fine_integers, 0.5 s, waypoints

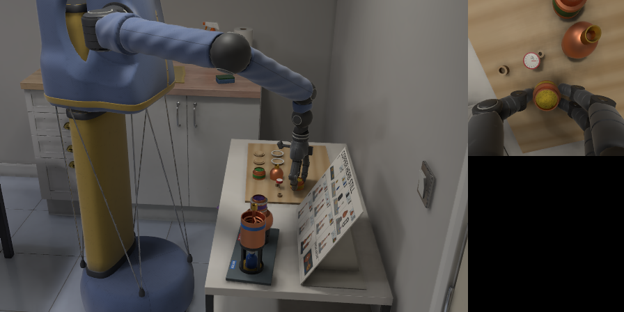R 771 -83 39, 0 0 -100, 7 100 0, 42, tips 0 -33 176, 15 31 178, -15 32 177. Base. Camera 1086 -1845 994, -28 86 -43, 95 32 2
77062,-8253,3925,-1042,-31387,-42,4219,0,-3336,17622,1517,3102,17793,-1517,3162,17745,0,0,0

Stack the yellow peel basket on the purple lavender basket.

76551,-11891,11803,-1045,-31390,-46,2766,0,-2039,17278,1517,2086,17565,-1517,2193,17477,2,3,-2
